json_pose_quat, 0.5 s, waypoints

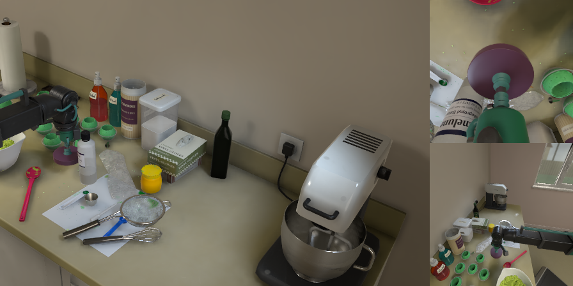R 581 494 67, 0 0 -100, -18 98 0, 0. Camera 654 -818 948, 25 81 -54, 97 -23 9
{"arm": {"position": [0.581, 0.494, 0.067], "rotation": [0.002, 0.091, -0.996, 0.000], "gripper": 0.000}}

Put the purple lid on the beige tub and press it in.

{"arm": {"position": [0.674, 0.599, 0.202], "rotation": [-0.167, 0.090, -0.973, -0.131]}}
